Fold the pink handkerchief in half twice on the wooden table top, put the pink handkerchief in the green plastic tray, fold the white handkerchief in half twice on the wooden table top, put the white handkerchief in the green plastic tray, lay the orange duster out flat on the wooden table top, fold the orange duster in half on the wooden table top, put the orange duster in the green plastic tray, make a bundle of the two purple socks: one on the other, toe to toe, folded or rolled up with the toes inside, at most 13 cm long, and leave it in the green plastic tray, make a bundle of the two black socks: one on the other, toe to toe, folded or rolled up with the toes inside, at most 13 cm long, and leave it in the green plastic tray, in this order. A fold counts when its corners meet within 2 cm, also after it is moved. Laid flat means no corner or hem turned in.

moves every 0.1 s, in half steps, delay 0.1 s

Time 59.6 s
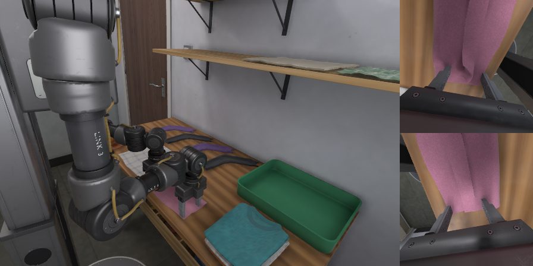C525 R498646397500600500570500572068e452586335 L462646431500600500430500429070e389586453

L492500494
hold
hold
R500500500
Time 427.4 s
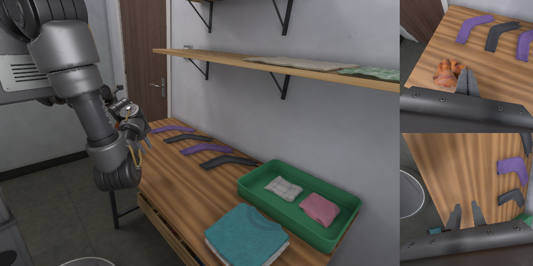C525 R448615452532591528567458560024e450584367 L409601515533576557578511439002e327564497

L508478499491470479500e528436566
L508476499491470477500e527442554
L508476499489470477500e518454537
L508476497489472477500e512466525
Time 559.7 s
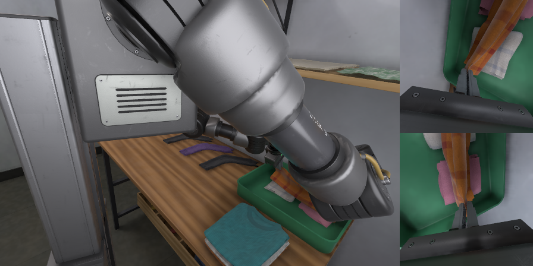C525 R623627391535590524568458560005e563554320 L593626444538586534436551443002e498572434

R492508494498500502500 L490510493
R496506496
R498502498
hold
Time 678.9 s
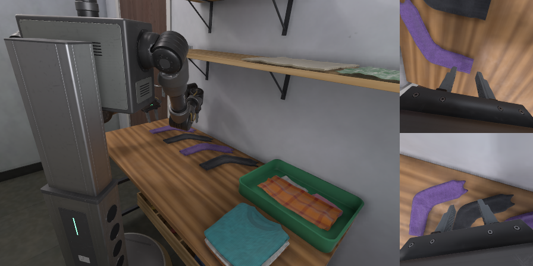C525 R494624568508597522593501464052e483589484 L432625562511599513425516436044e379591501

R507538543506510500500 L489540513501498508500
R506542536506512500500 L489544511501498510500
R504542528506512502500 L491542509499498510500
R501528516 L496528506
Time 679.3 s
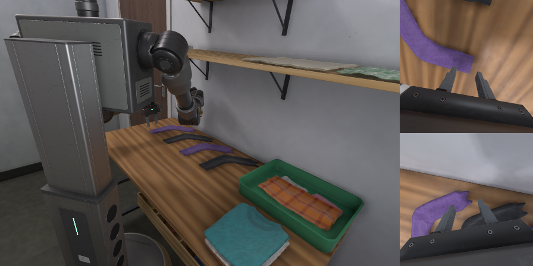C525 R495632576510597524590502457052e492585488 L430633564504599513425512435044e380591501

R500512506502502500500 Le496506494
R500500500
Le488508493
hold
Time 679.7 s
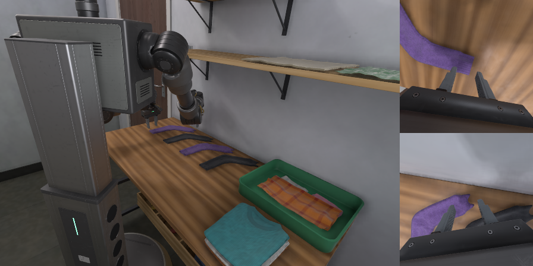C525 R496635577510596525589503455052e494584488 L430636565502599513425510435044e379591500

hold
R500506500 L500506500500500502497e494504496
R500520502502504500500 L500520500500498504497
R500534504504506500500 L496534500500498504500
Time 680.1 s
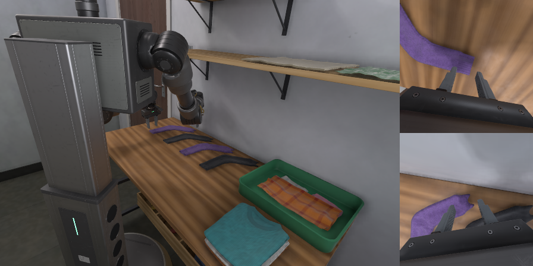C525 R496636577510596525589503455052e494584488 L430636565501599513425510434043e379592500

R500538502504506502500 L498536500500500504500
R500534500 L500534500
R500530500502500502500 L500530500498500502500
R500522500 L500522500
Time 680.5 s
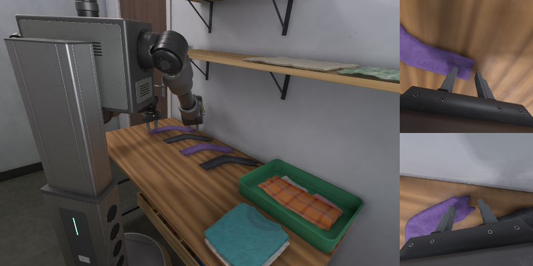C525 R496643577509596526588505452052e495585487 L429644565499599513425508434041e379592500

R500512498500500502500 L500512500
hold
R500502500
hold
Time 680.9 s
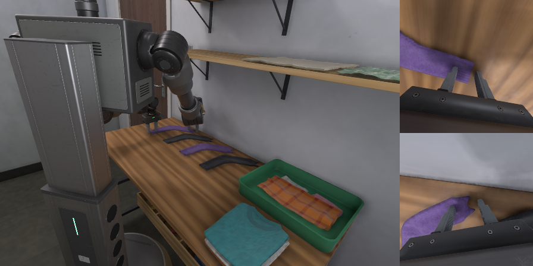C525 R496645577509596526588505452052e496585487 L429646565499599512425507434041e379592500

hold
L500502500500500502500
R500504502500498498494 L500504500498500502496
R498504502 L502504502
R496504504500500500488 L504504502500500498492
R494504506 L508502506
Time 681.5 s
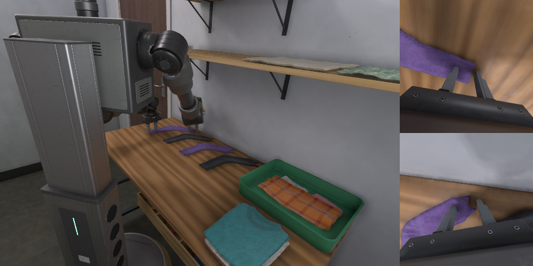C525 R496645577509596527588504453047e496584488 L429646565497599511425505434037e380591500

R492504505502500504493 L508502506502500498494
R492504505 L508504506502498498500
R494504504502500504494 L506502506502498496495
R492504505 L506502506504500496500
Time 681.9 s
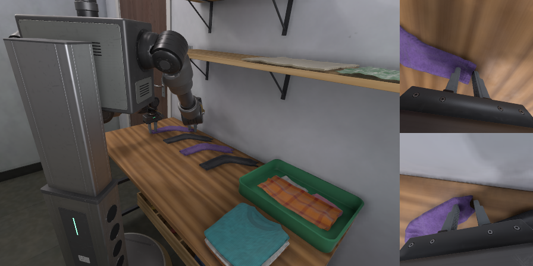C525 R495645578508596527588506452034e495584488 L430646566498599512425507434028e380591501

R490504505502500504493 L506502506504500496495
R490504507 L506504506504500496500
R492504505504500504494 L506504506502500494495
R490504505504500506500 L506504506504500494500
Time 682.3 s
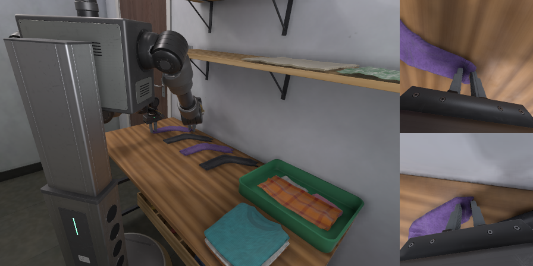C525 R493645579507596528588508452022e494584488 L431646566500599514425509434019e380591500

R492504505503500508494 L506502506504500494495
R490504505503500508500 L506504506504500494500
R494504506503500508497 L506502506504500494497
R492504505504500506500 L504502506
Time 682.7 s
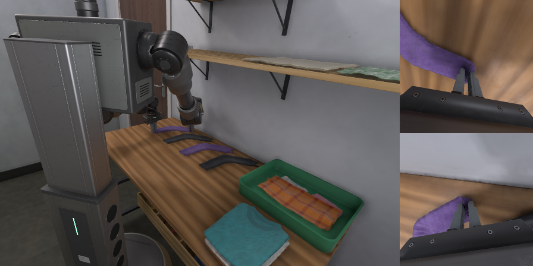C525 R492645579503595530587513453011e494585488 L432646567504599517426514434010e380592499

R494504506502500504497 L504502506
R494504506
R498504504500500500504
R498504504500500500495 L500502502500500500495
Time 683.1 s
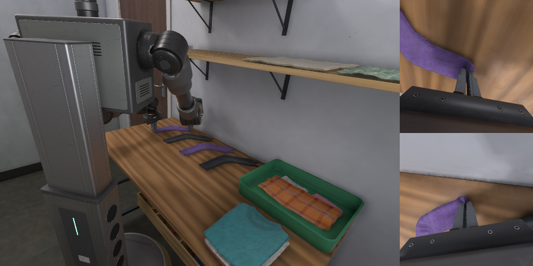C525 R491645580500595531587516453004e493585487 L433646568505598518426516435005e380592499

hold
R500504502
hold
hold
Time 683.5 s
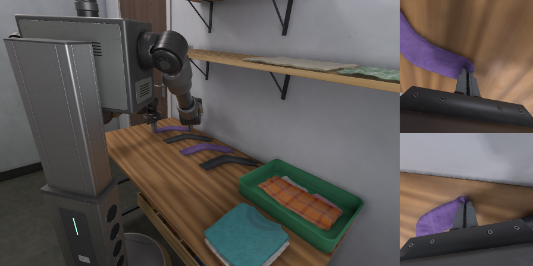C525 R490645580500595531587516453003e493585488 L433646568505598518426516435003e380592499

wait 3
R500494500 L500492500500498500500
R500484500500498500500 L498482498
R496474500500496500500 L498472496500498500500
R494468500500494498500 L497470492500496500500
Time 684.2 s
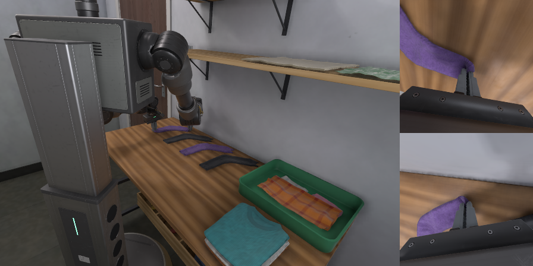C525 R490644580499595531587516453003e493585487 L433644568505598518427516434003e379592499

R490466497500490498500 L495466488502492498500
R486464497500486498500 L491462481502490498500
R476460494500482500500 L490458475502488496500
R468458494500478498500e479496509 L488458467502486496500
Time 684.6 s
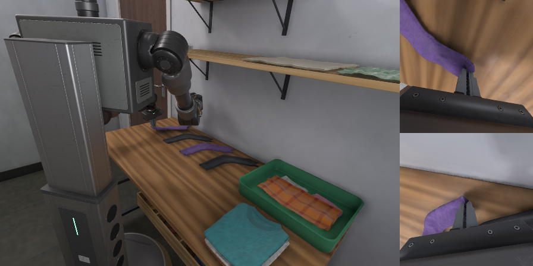C525 R488637580498595531590515459003e491586487 L432637566505598519430517431003e377593498

R464458492498478498500 L483458459502484496500
R460458491498476498500 L481458455502484496500
R459462489500474498500 L481462453504482496500
R459466489500470498500 L481466453504480496500
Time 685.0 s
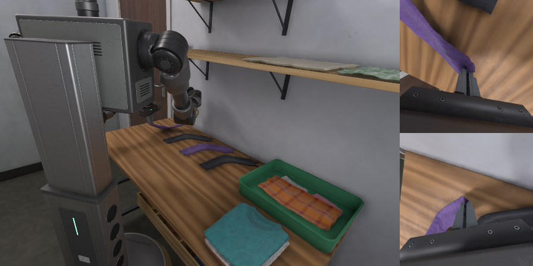C525 R482629578495595530595514473003e486585489 L429629558506597522438521425003e371597495

R459470489498470498500 L479470453504478496500
R460472491498470498500 L481474455502480496500e460506505
R460478491500472498500 L483478457502482496500
R464482492500476498500 L484482461502482496500
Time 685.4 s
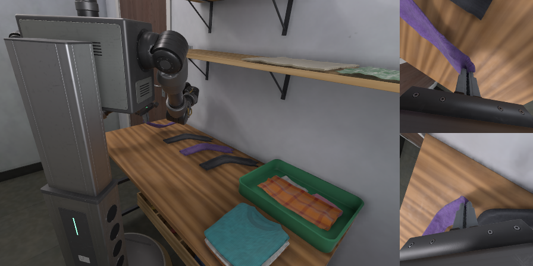C525 R473622576490595529599512493003e477584491 L425622548505596526450525417003e362599494

R468486492498480498500 L486486465502484496500
R472488492498482498500 L486488467502488496500
R474492494500484498500 L488492471502490496500
R478492495500486500500 L490494475500490498500
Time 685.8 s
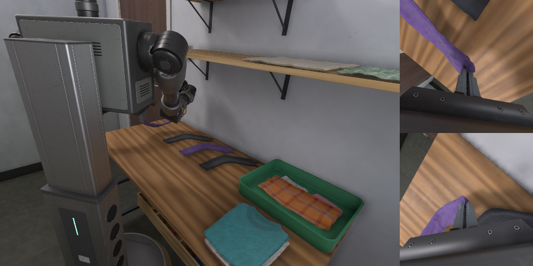C525 R467619574487596527599511508003e470583492 L422619541505596529459528413003e356599495

R486496497500490500500 L495496486
L498498494500498500500
hold
hold
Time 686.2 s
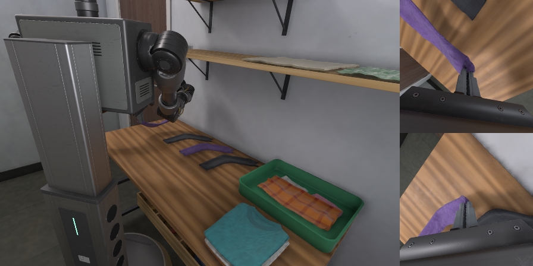C525 R464618574486596526598510515003e468582493 L420618538505596529464529411003e354599495

hold
B500500497
B500500487
B500500472
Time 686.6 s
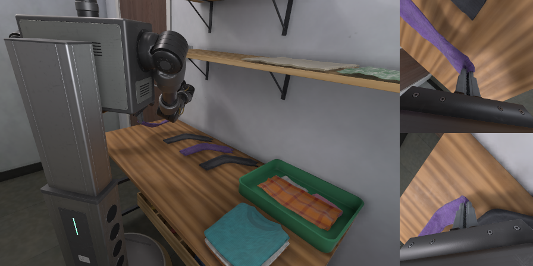C525 R464618574486596526598510515003e468582493 L420618538505595529463529412003e354599495

R504500498 L504500500 B500500456
B500500444
R504500496 B500500434
R502500498 L502500498 B500500428
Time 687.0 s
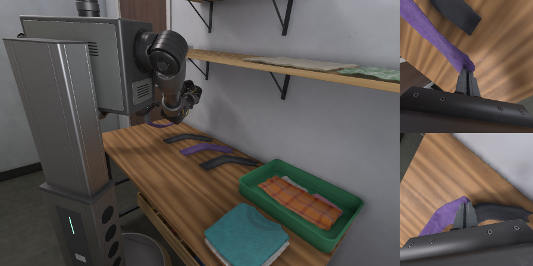C525 R480618567489596527599510504003e475582486 L433618536508595529454529416003e362599501

B500500423
B500500424
B500500428
R500498500500502500500 B500500433
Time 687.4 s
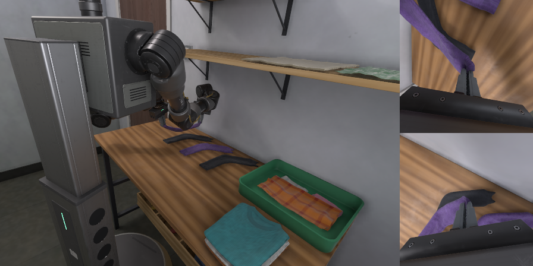C525 R513618545496596529597511480003e488582466 L459618527515595526435529430003e384599511

R498498500 B500500440
B500500453
B500500466
R498500502 L498500502 B500500482
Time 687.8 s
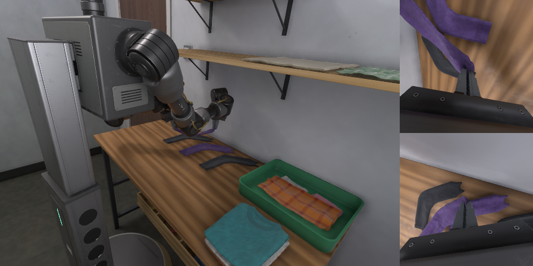C525 R530618527500596530593511464003e493582454 L475618517519595523425529441003e396599514

L496500502
R496500504
hold
hold
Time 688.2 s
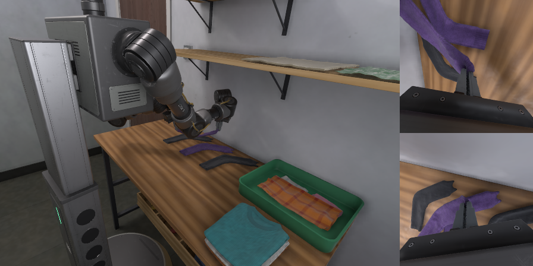C525 R532618525501596529592510462003e494582453 L476618516519595523424529442003e397599514

R502500498 L500498500
hold
hold
hold
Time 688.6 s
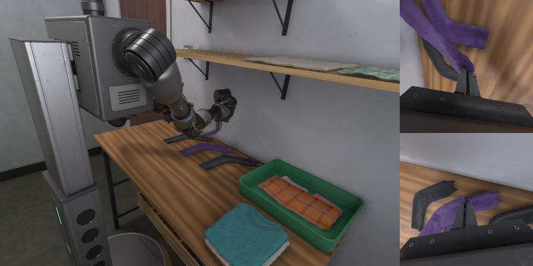C525 R532618525501596530592511462003e494582453 L476618516519595523424529442003e397599514

hold
R510500497500504498500 L506502492500498500500
R520502495498506498500 L515504487500496500500
R529504492498508498500 L521506483500496502500
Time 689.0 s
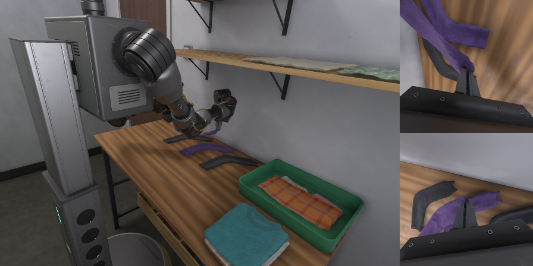C525 R532618525502596529592510462003e494582453 L476618516519595523424529442003e397599514

R531506492498508496500 L521508481500494502500
R531510492498510496500 L521514479498494502500
R529514492498512496500 L521518481498492500500
R525520490 L519526483498494502500
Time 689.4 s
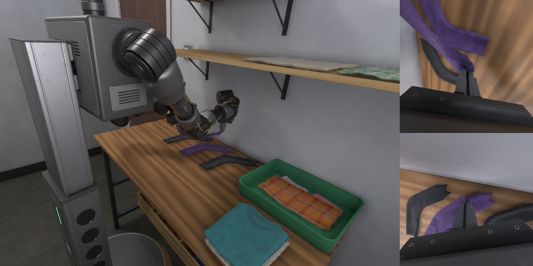C525 R538620524506596528590507456003e499582451 L481620512517596523426528439003e402598512

R519530487500506500500 L517532485498496504500
R515540487502502502500 L515542487496498504500
R513550489504502502500 L513548489496500504500
R511552487504500504500 L511550489496502506500
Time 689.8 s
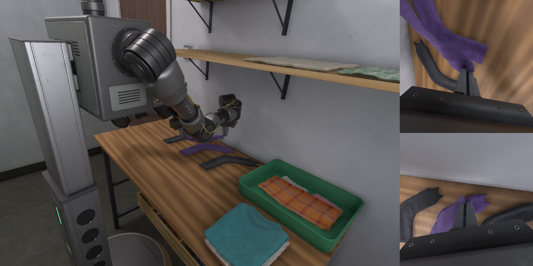C525 R542625522507596527588507452003e504584446 L484627509514597522428525436003e405599509

R509546487 L509546487494502506500
R509540489502500504500 L511540487494500506500
R509536489502500504500 L509536489496500506500
R507532490 L507530488496500504500
